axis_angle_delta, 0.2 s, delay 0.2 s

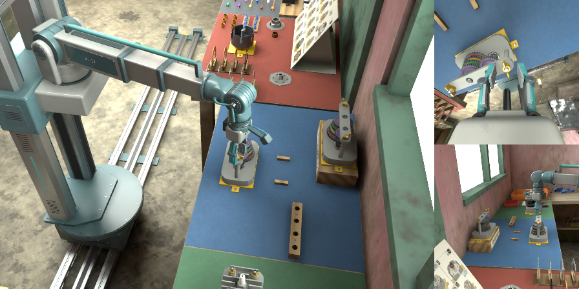R 693 -257 139, 0 0 -100, -40 -92 0, 42. Camera 788 -1183 1134, -12 69 -72, 99 17 0

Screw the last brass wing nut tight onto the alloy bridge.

position: 0.0 0.0 0.0; rotation: 0.00 0.00 1.00 65.6
